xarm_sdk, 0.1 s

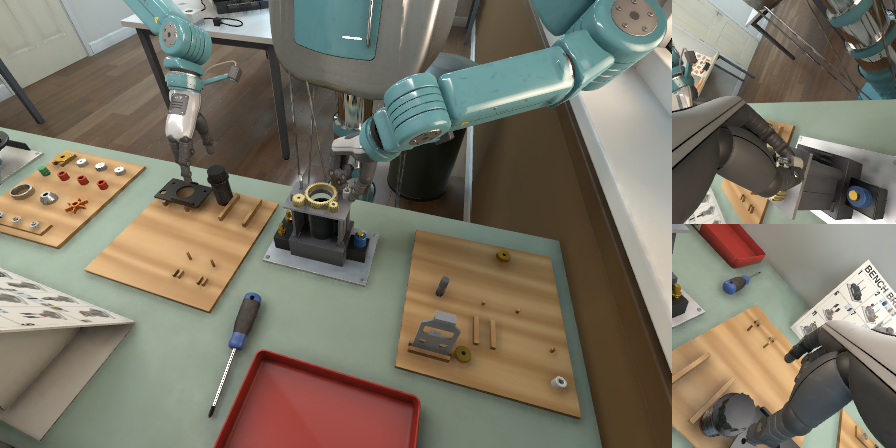R 440 -140 144, 0 0 -100, 95 31 0, 57, tips 15 -2 124, 15 96 125, 6 44 74. L 385 176 165, 14 -6 -99, 37 93 0, 4, tips 15 -33 124, 16 -58 126, 7 -44 66. Base. Camera 785 376 567, -59 -33 -74, -49 87 1
right.set_servo_cartesian([440.2, -139.6, 143.6, 180.0, 0.1, 108.3])
right.set_gripper_position(508)
right.move_thumb(15.4, -2.4, 124.2)
right.move_index(15.0, 96.2, 125.3)
right.move_middle(6.1, 43.6, 74.2)
left.set_servo_cartesian([384.9, 176.5, 164.9, -179.7, 8.9, 158.2])
left.set_gripper_position(32)
left.move_thumb(15.1, -32.6, 124.0)
left.move_index(15.7, -58.5, 125.8)
left.move_middle(6.8, -44.1, 66.5)
base.move(0.0, 0.0, 0.0)

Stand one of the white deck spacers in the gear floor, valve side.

right.set_servo_cartesian([440.2, -139.4, 143.6, 180.0, 0.2, 108.3])
right.move_thumb(15.9, -2.7, 124.8)
right.move_index(15.0, 96.6, 125.1)
right.move_middle(6.2, 43.7, 73.8)
left.set_servo_cartesian([385.6, 177.3, 165.9, -179.7, 8.9, 158.2])
left.set_gripper_position(45)
left.move_thumb(15.1, -31.1, 124.0)
left.move_index(15.7, -59.8, 125.9)
left.move_middle(6.8, -44.0, 66.3)
